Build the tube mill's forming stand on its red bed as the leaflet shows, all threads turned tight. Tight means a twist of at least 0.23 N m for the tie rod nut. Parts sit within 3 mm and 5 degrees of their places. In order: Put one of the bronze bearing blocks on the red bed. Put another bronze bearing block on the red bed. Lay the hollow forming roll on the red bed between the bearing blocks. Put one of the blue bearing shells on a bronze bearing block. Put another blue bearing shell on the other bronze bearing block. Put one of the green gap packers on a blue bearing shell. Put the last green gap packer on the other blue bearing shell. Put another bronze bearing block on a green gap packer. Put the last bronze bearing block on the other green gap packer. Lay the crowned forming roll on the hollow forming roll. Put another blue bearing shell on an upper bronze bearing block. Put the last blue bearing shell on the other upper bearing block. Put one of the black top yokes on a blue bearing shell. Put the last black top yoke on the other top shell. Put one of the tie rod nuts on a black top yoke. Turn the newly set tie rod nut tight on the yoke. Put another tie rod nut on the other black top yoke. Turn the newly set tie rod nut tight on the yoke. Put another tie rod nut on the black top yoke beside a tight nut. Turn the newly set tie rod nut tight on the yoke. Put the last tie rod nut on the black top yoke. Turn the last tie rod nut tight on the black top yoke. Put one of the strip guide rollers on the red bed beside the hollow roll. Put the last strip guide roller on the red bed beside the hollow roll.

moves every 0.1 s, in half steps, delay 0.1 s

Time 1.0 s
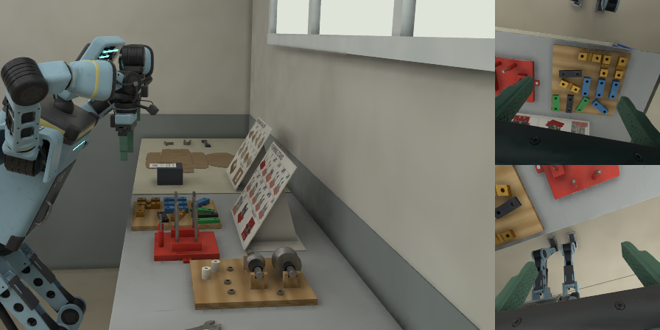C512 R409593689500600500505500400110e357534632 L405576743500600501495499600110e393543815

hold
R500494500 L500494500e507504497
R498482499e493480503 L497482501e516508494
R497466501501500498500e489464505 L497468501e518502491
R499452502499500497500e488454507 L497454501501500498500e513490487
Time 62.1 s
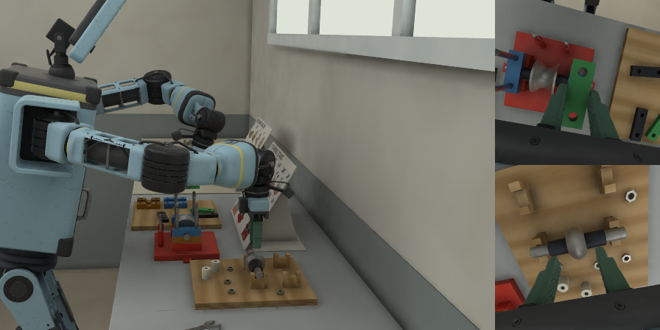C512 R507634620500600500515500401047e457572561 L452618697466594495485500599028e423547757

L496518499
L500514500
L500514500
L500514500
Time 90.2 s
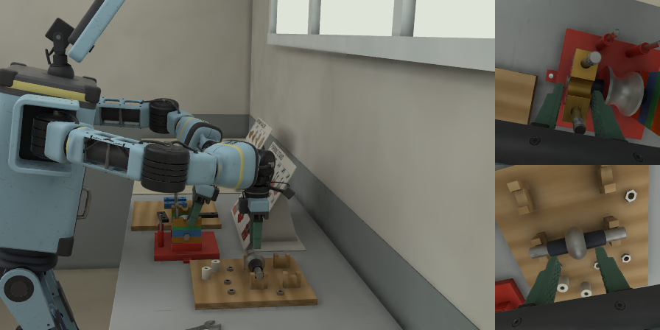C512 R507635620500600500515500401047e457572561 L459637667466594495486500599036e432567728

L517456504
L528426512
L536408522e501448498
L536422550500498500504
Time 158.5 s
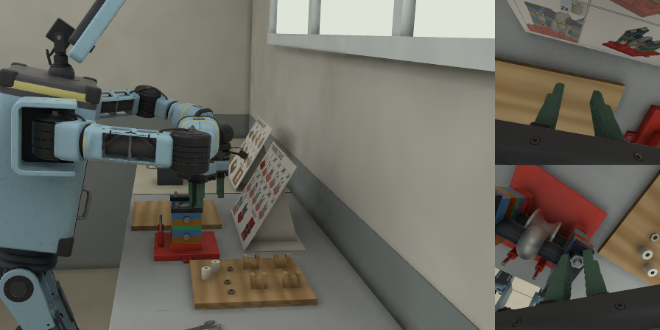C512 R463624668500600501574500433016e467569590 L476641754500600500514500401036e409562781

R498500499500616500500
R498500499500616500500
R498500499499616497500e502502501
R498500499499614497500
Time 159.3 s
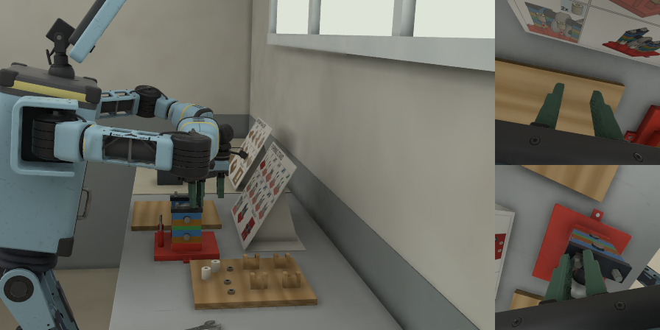C512 R463624668500600500424500436017e467571591 L476640754500600500515500401036e409562781

R500500500500518500500
hold
R499500502500492500500
R500500500500450500500
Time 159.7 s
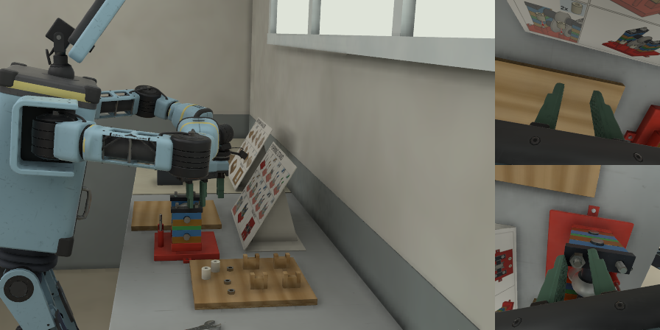C512 R463624668500600500415500448028e467571591 L476641754500600500514500401036e409562781

R500500500500406500500
R500500500499386502500e501490498
R500500500499384502500
R500500500499384502500
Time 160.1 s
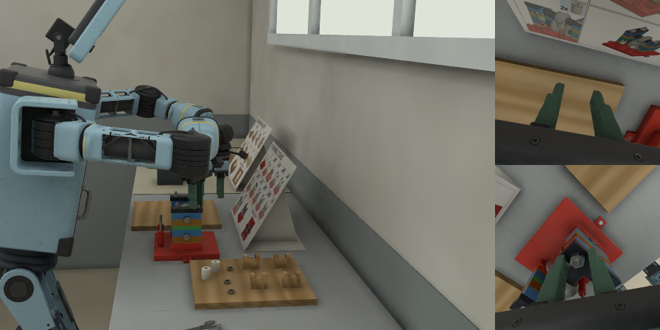C512 R463624668500600500468500405028e467570591 L476641754500600500514500401036e409562781

R500500500499382502500
R500500500499384502500e500492500
R500500500499384502500
R500498500499386502500
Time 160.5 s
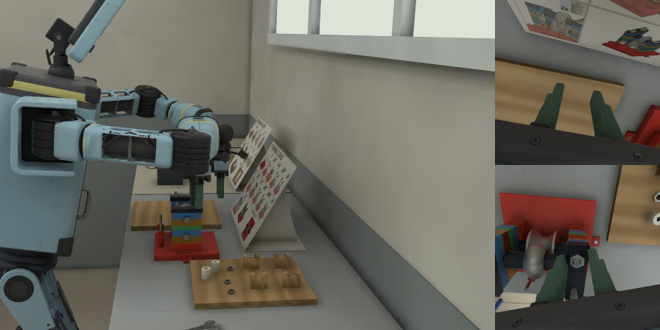C512 R463624668500600500553500416028e467569591 L476640754500600500515500401036e409562781

R500500500499382502500
R500500500499382502500e501494498
R500500500499384502500
R500498500499384502500
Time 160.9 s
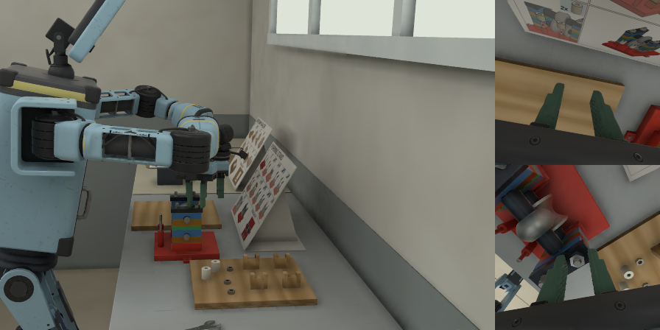C512 R463624668500600500599500489028e467568591 L476641754500600500514500401036e409562781

R500500500499384502500e500494500
R500500500499382502500
R500500500500382500500
R500500500502384501500
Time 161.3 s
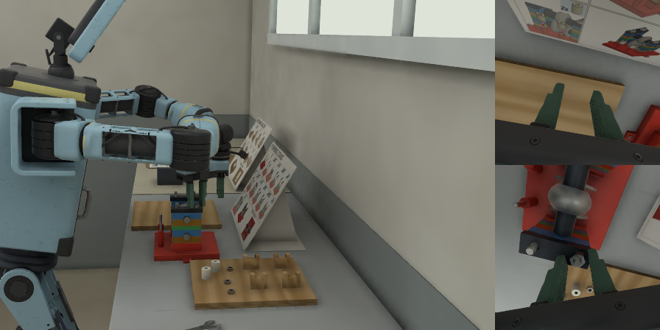C512 R463624668500600500571500570028e467567591 L476640754500600500515500401036e409562781

R500500500499384502500e501494498
R500500500499382502500
R500500500499384502500
R500498500500384500500
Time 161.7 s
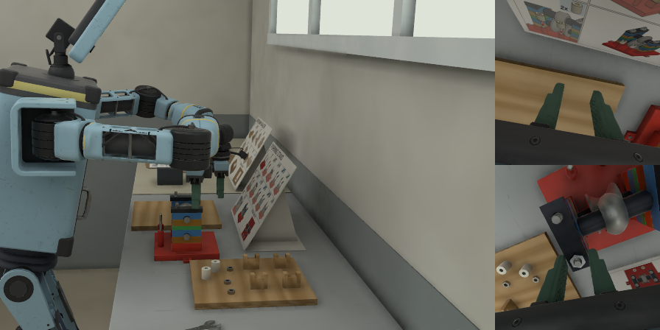C512 R463624668500600500490500600028e467567591 L476641754500600500515500401036e409562781

R500498500500386500500e500492500
R500500500499396502500
R502500501499410502479
R500500500500448500500
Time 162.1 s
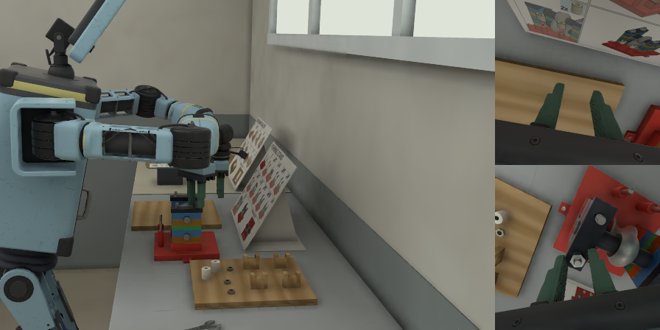C512 R463624668500600500421500561028e467566591 L476640754500600500515500401036e409562781

R500500500500484500500
hold
R500500500500508500500
R500500500500550500500
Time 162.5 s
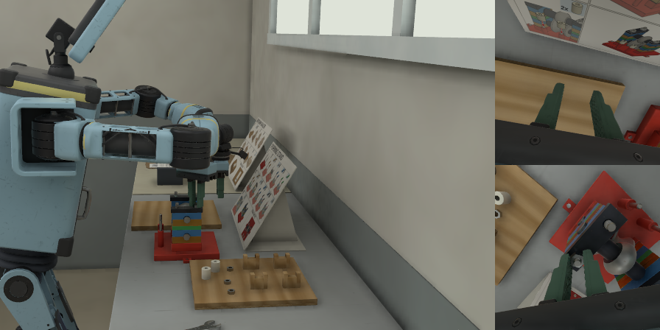C512 R463624668500600500413500549016e468566591 L476640754500600500515500401036e409562781

R500500500501594498500e501498498
R500500500501612498500
R500500500501616498500
R500500500501616498500e498500499
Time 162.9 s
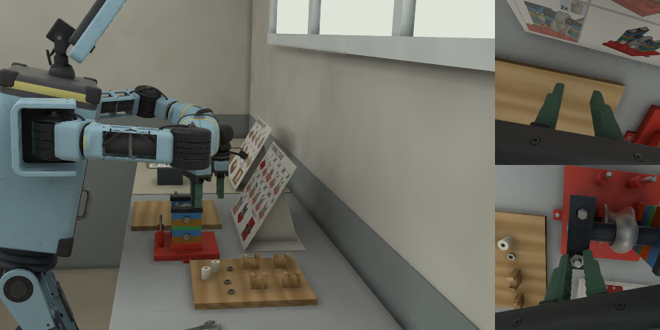C512 R463624668500600500464500593016e468566591 L476641754500600500515500401036e409562781

R500500500501616498500
R500500500501616498500
R500500500501616498500e500502500
R501500498501616498500
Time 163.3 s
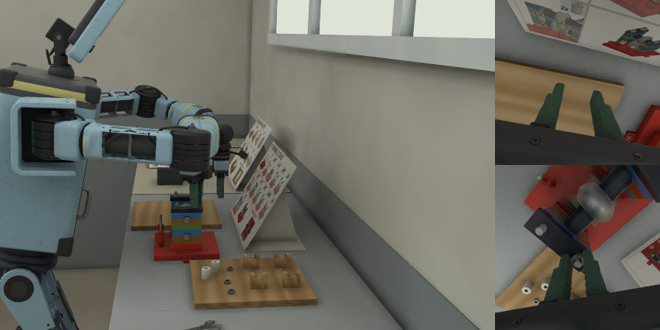C512 R463624668500600500550500587016e467567591 L476641754500600500515500401036e409562781

R501500498501616498500
R501500498501618498500e500500500
R500500500501618498500
R500500500499616497500
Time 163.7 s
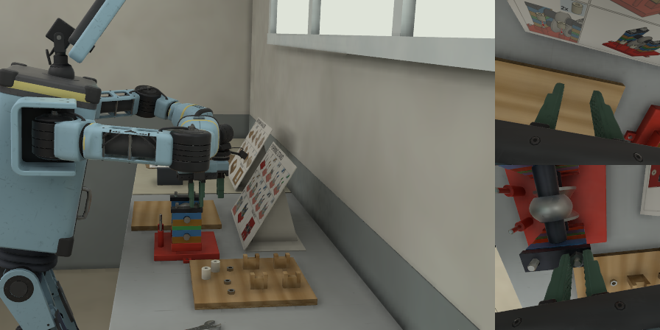C512 R463624668500600500599500516016e467568590 L476641754500600500514500401036e409562781

R500500500499616497500
R500500500501616498500e500500500
R500500500501616498500
R500500500501616498500
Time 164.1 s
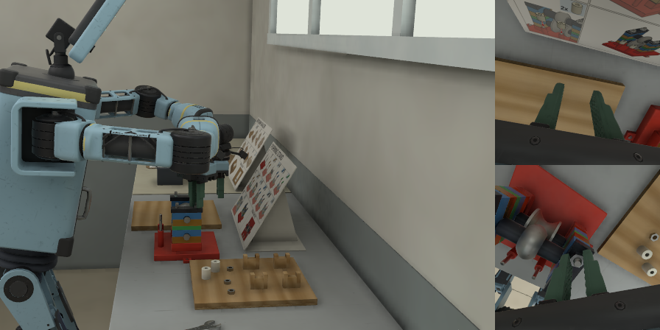C512 R463624668500600500575500433016e467569591 L476640754500600500514500401036e409562781

R500500500501610498500e498502499
R500500500501570498500
R500500500500532500500
R500500500500534500500
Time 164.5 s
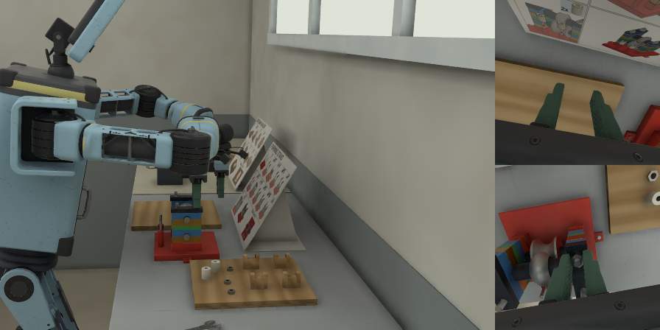C512 R463624668500600500520500402016e467569591 L476640754500600500515500401036e409562781

R500500500500548500500
R500500500500550500500
R500500500500546500500
R500500500501540498500
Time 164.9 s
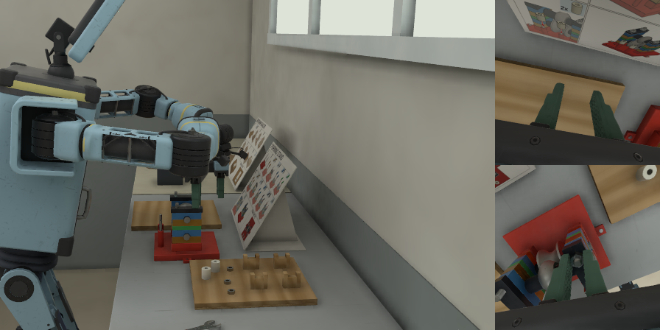C512 R463624668500600500488500401016e467570591 L476641754500600500514500401036e409562781

R500500500499536497500e503494499
R500500500500534500500
R500500500500532500500
R500500500500522500500
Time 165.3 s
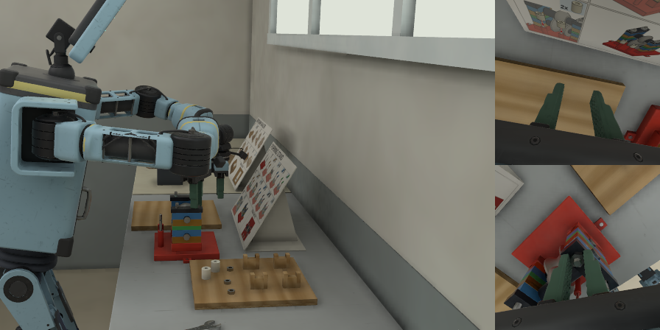C512 R463624668500600500463500407018e467570591 L476641754500600500515500401036e409562781

hold
hold
R500500500500502500511
hold
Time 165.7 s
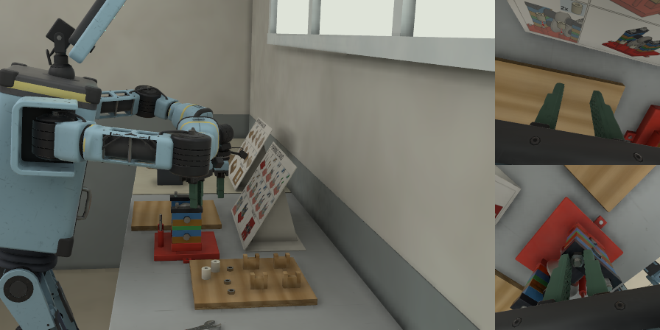C512 R463624668500600500458500409018e467570591 L476640754500600500515500401036e409562781

hold
hold
R501496498
R501474498500498500500
R503452495500490500500
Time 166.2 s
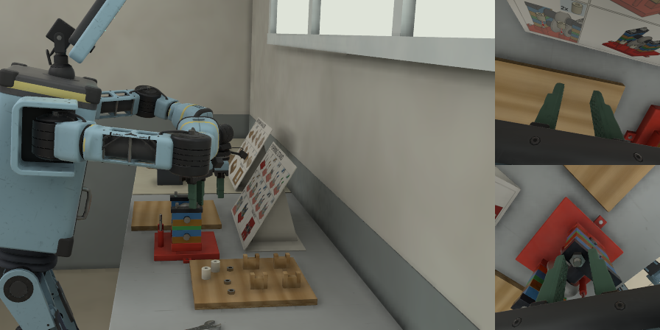C512 R463624668500600500457500410029e467570590 L476641754500600500515500401036e409562781

R516454479500462500497
R530474462499432502500
R539510452499416502500
R541538448499410502500e489512452
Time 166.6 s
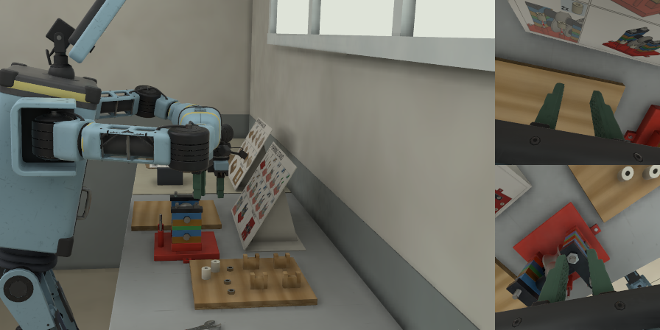C512 R467616663500600500484500401026e467566586 L476640754500600500515500401036e409562781

R541550448499408502500e486516452
R539550449500408500500e485518457
R539550449500408500500e483518460
R539554449499406502500e485518464
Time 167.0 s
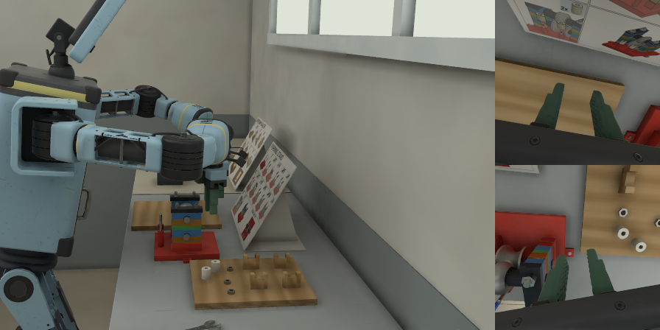C512 R476625652500600500551500414026e464569576 L476640754500600500515500401036e409562781

R540550450500406500500e486514467
R540554447499408502500e487516470
R540548450500410500500e486512474
R538552451500412500500e487512480
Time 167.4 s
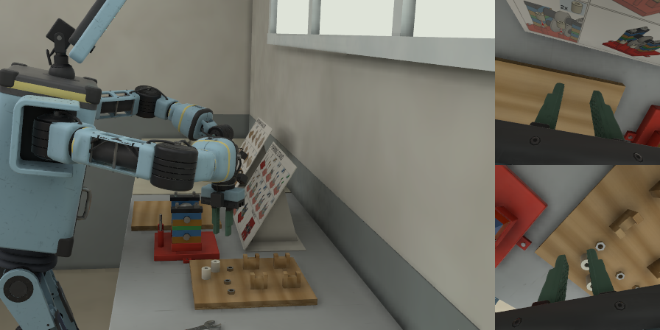C512 R485637641499600500595501468026e461573568 L476641754500600500515500401036e409562781

R530552462500432500500
R517550478500460500500
R507536490498480499500
R502514497
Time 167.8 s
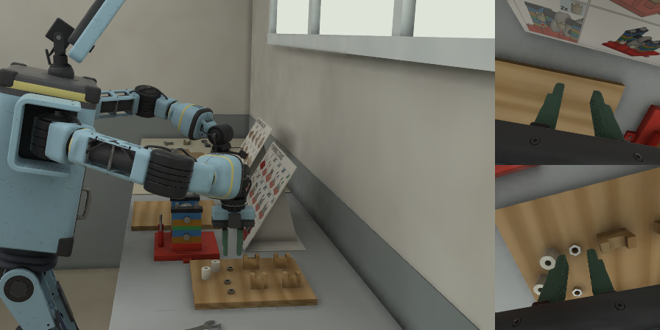C512 R492648633499600500598501518026e459577565 L476640754500600500515500401036e409562781

R500502500
hold
hold
R496508502500508500500
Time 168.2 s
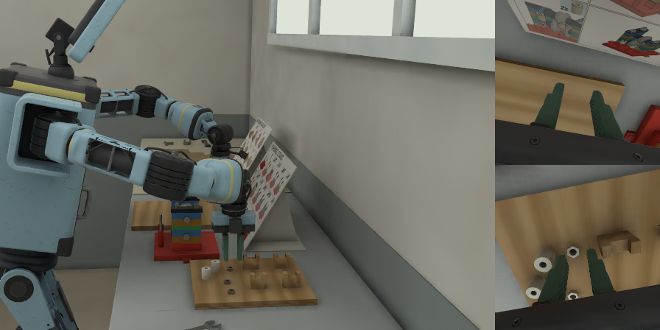C512 R492650632500600500598500521026e458577565 L476640754500600500515500401036e409562781

R490522501502518501500
R488532499502516501500
R494536498500508500500
R500528500
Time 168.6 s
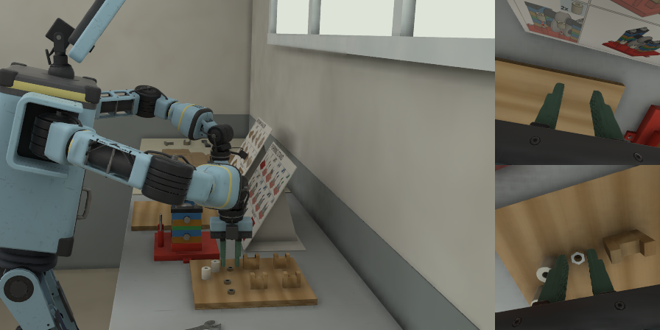C512 R490655632499600500599501511026e458580565 L476641754500600500515500401036e409562781

R499514502
R499504502500500500484
hold
hold
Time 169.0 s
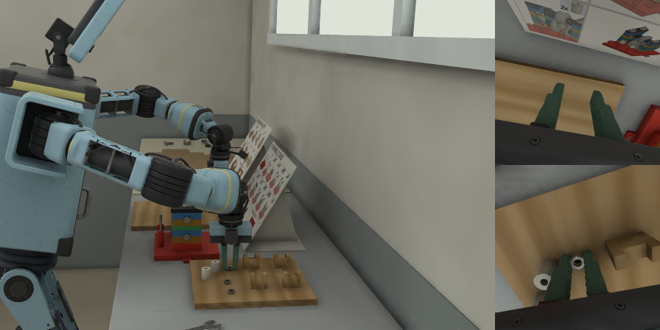C512 R490657632500600500599500510017e458581566 L476640754500600500515500401036e409562781

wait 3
R501476503500498500500
R501444510500492500500
R505418537500470500500
R504414563499444502500e526460544
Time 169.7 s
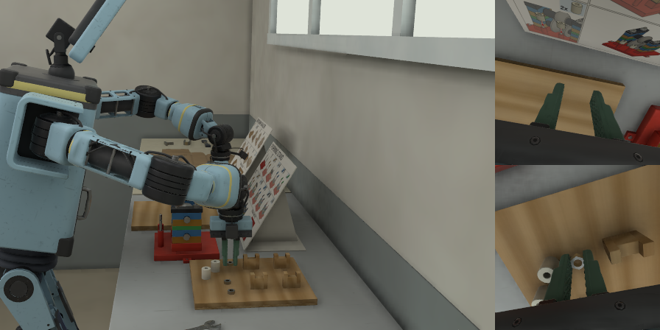C512 R490652633500600500599500513016e458579565 L476641754500600500514500401036e409562781

R502430588499420502500e532464567
R496450600499406502500e531476580
R481460598499400502500e525482579
R470460593502398501500e519480573
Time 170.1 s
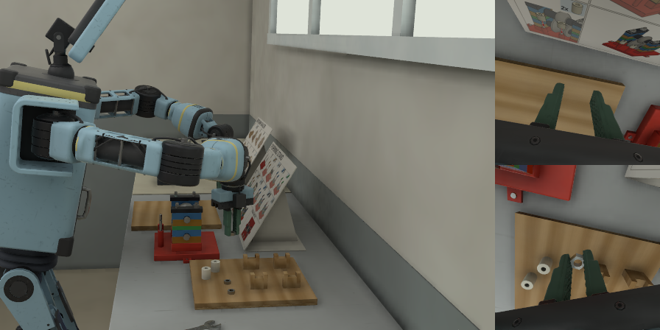C512 R490637651499600500577501564016e465572579 L476641754500600500515500401036e409562781

R458462585502400501500
R450462582500400500500
R446460582500400500500
R441460581502398501500
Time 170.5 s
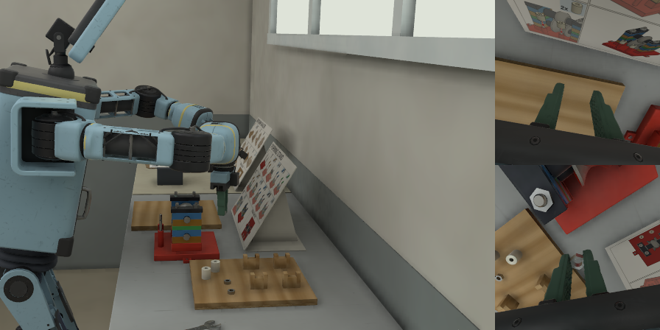C512 R481628670500600500510500600016e468568594 L476640754500600500515500401036e409562781

R438462579501398503500e501476570
R437462576499400502500e496474574
R442464572500406500500e492480569
R450468565502416501500e490484563
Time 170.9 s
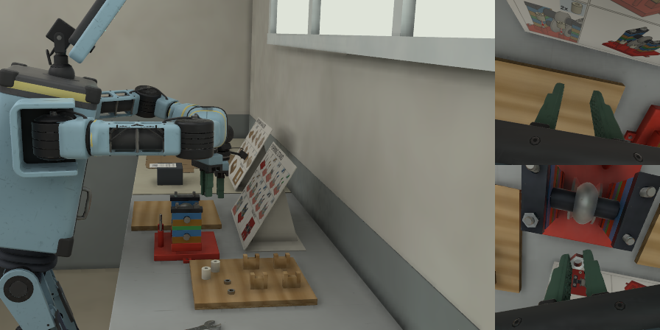C512 R467619687500600499437500578016e468563610 L476641754500600500515500401036e409562781

R463492545501440503500
R478510526500464500500
R491514511500484500500
hold
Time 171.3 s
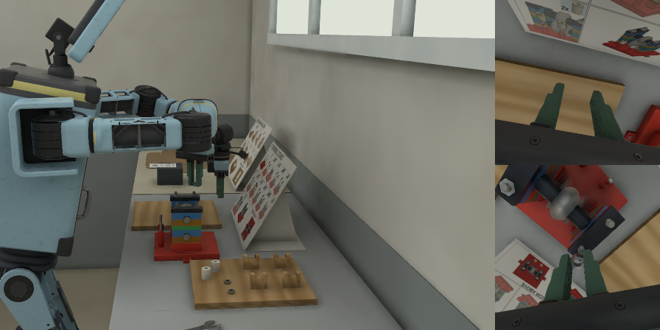C512 R459617698500600500408500540016e466562621 L476641754500600500515500401036e409562781

hold
hold
R500510500
R499520502
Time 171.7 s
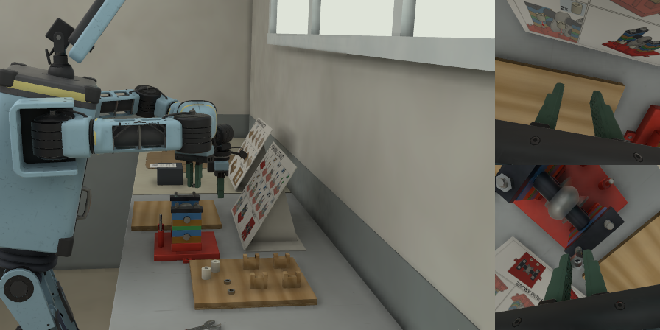C512 R459617698500600500408500539016e466563621 L476640754500600500514500401036e409562781

R499524502
R500520500
hold
hold
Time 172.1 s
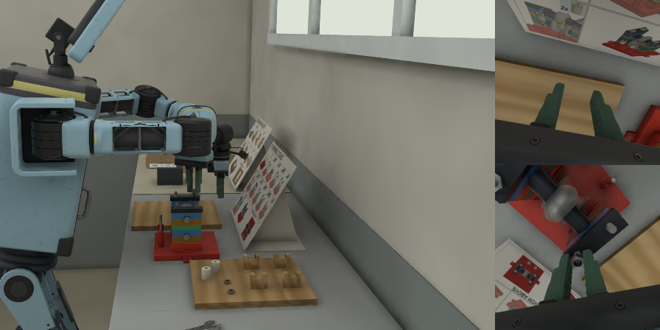C512 R458622698500600500408500539016e466565621 L476640754500600500515500401036e409562781

R500500500
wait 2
R500502500
R500506500
R500506500
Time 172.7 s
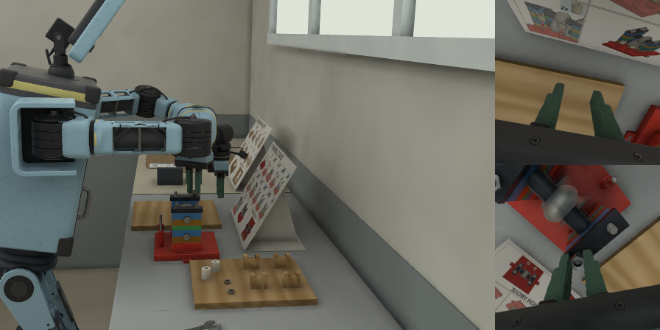C512 R458622698500600500408500539016e466566621 L476640754500600500515500401036e409562781

R502504501500508500500
R502502501501550498500
R502502501501592498500e500498500
R502502501501612498500
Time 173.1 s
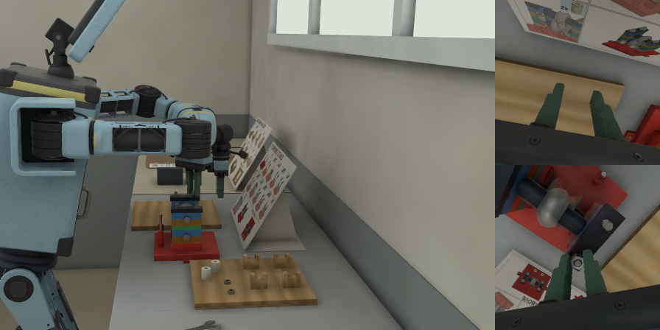C512 R458623698500600500421500561016e466566621 L476640754500600500515500401036e409562781

R502502501501616498500
R502502501501618498500e501500503
R502502501499618497500
R502502501499618497500
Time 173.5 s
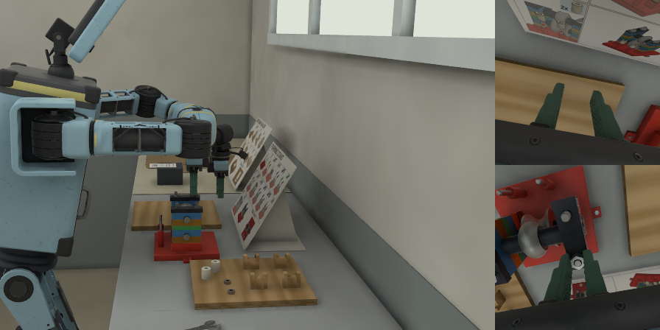C512 R458623698499600500497500600016e466566621 L476641754500600500514500401036e409562781

R502502501501616498500
R503502499501616498500e500498500
R503502499501618498500
R503502499499616497500
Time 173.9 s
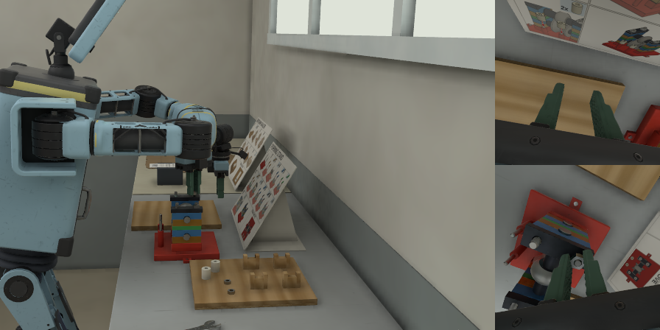C512 R458623699500600500576500565016e466567622 L476640754500600500515500401036e409562781

R501502498501618498500e500502500
R501502498501616498500
R501502498500616500500
R501502498500618500500e500500500
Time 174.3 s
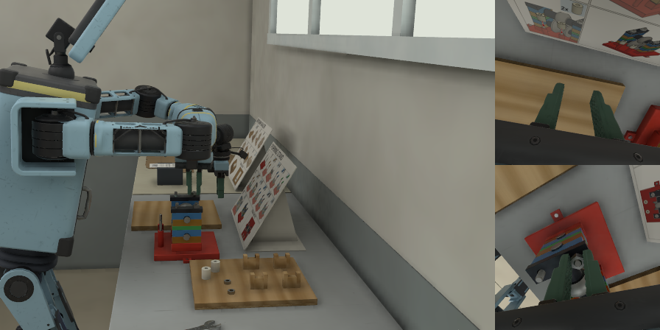C512 R459623699500600500598500482016e466567622 L476640754500600500515500401036e409562781

R501502498501616498500
R499502497501616498500
R499502497501616498500
R499502497500618500500e500500500
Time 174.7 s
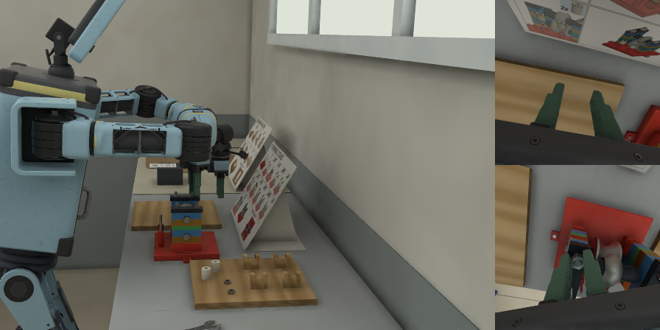C512 R459623699500600500548500412016e466568621 L476641754500600500515500401036e409562781

R498502499500616500500
R498502499501614498500
R498502499501616498500e500504500
R498502499501612498500
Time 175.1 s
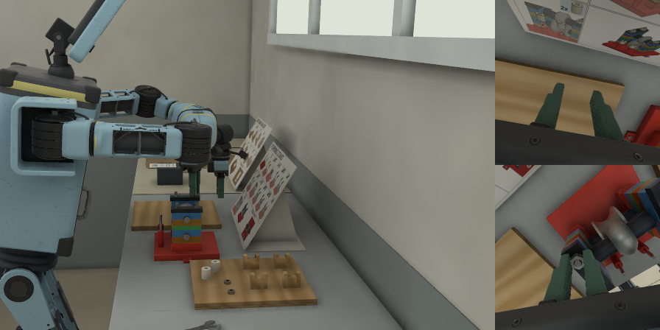C512 R459623698500600500462500407016e466569621 L476641754500600500514500401036e409562781

R498502499501602498512
R499502502500562500500
hold
hold
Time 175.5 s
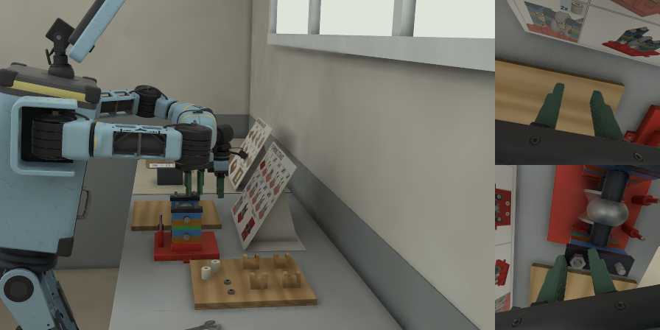C512 R459624698500600500417500445028e466570621 L476641754500600500514500401036e409562781

R500500500501492498500
R500500500500450500500e501492498
R500500500499406502500
R500500500499388502500
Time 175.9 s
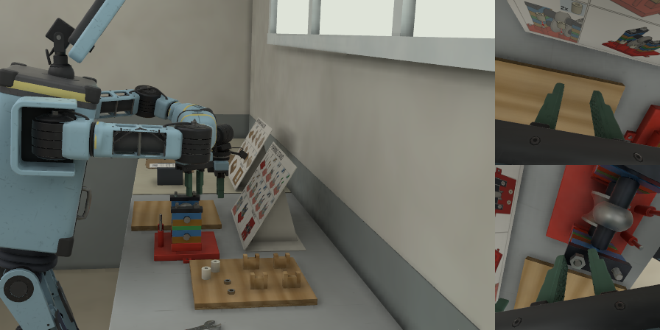C512 R459624698500600500434500425028e466569621 L476640754500600500515500401036e409562781

R500500500499384502500e500494500
R500500500499382502500
R499500502499382502500
R499500502499382502500
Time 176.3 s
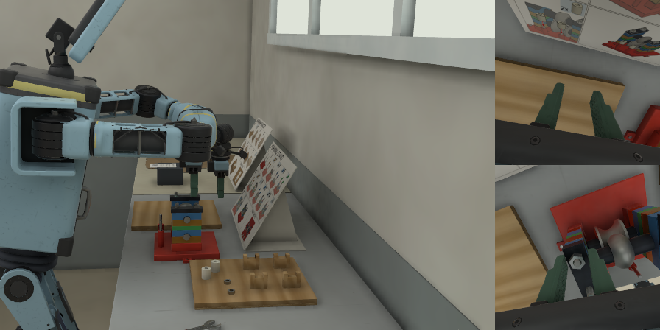C512 R459624698500600500516500401028e466568621 L476640754500600500515500401036e409562781

R500500500499384502500e501492498
R500500500499386502500
R500500500500384500500
R499502502499382502500
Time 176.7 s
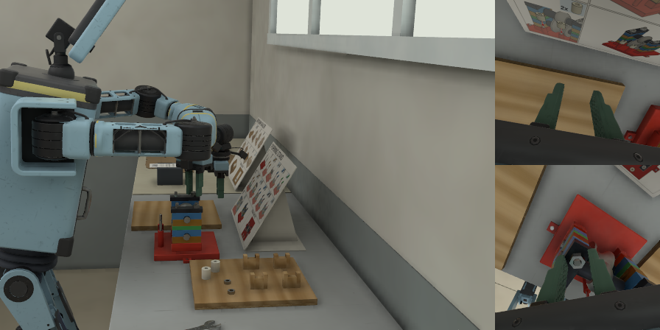C512 R459624698500600500587500450028e466568622 L476641754500600500514500401036e409562781

R500502500499384502500e500494500
R500500500499384502500
R501500498499384502500
R498502499499384502500
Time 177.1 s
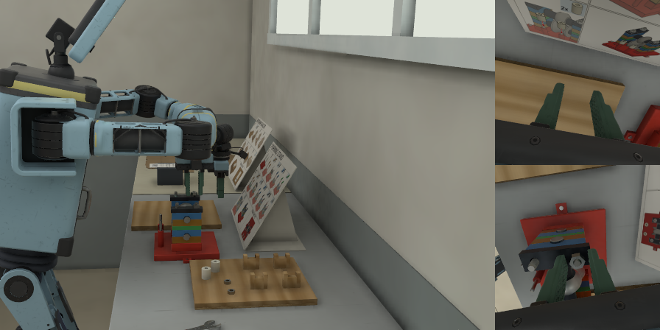C512 R458624698500600500593500536028e466567622 L476640754500600500515500401036e409562781

R500500500500384500500e501494498
R500500500500384500500
R500500500499384502500
R500500500499386502500
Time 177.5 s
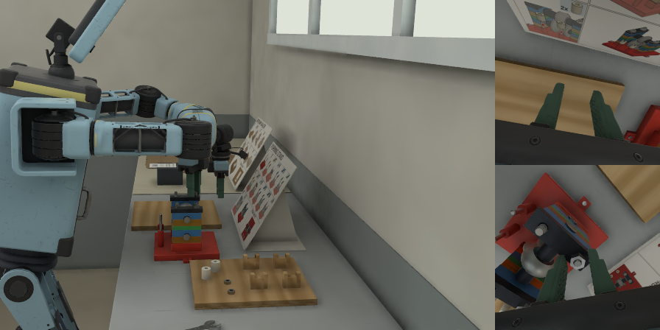C512 R458624698500600500530500595028e466567621 L476641754500600500515500401036e409562781

R500500500499384502500e500494500
R500500500499382502500
R500500500500386500500
R500502500500396500500
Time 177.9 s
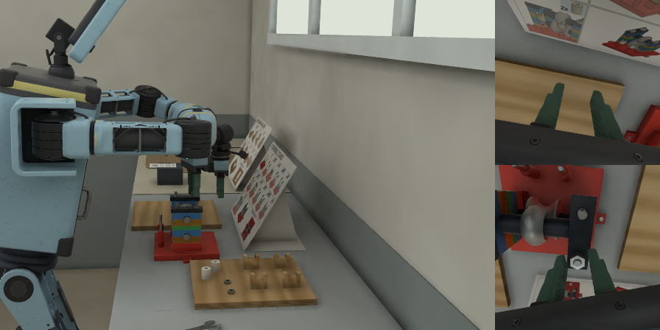C512 R458624698500600500445500584028e466566622 L476640754500600500515500401036e409562781

R500500500499412502479e500494500
R500500500499448502500
R500500500500482500500
hold
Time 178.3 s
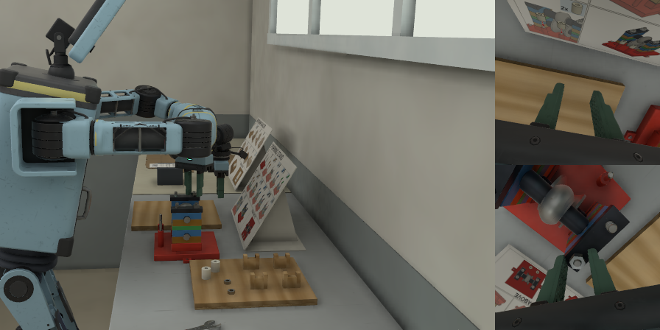C512 R458624698500600500410500544028e466566622 L476640754500600500515500401036e409562781

hold
hold
hold
hold
